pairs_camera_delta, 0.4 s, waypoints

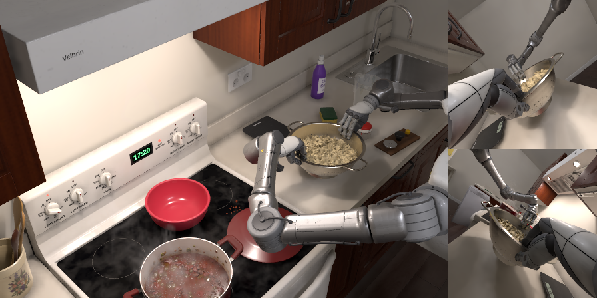R 483 -50 1927, -38 88 29, -70 -8 -71, 0, tips 17 42 133, 24 55 135, 8 55 135, -12 57 132. L 280 41 1807, 41 52 75, -70 71 -11, 0, tips 17 -43 133, 25 -55 136, 7 -56 135, -12 -59 132. Base. Camera 1248, -1 -80 -60

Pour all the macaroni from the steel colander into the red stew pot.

R: position x=-5 y=-66 z=-39 rotation rx=-0.3 ry=-3.4 rz=-2.1 grip=+1 thumb thumb_x=+5 thumb_y=+44 thumb_z=-27 index index_x=-5 index_y=-24 index_z=-13 middle middle_x=-2 middle_y=-15 middle_z=-8 ring ring_x=+0 ring_y=-10 ring_z=-4 | L: position x=+6 y=-57 z=-52 rotation rx=+0.2 ry=-3.4 rz=-3.0 thumb thumb_x=+5 thumb_y=-44 thumb_z=-28 index index_x=-7 index_y=+29 index_z=-17 middle middle_x=-1 middle_y=+15 middle_z=-8 ring ring_x=+0 ring_y=+8 ring_z=-4 | base forward=+0 left=+0 turn_left=+0.0
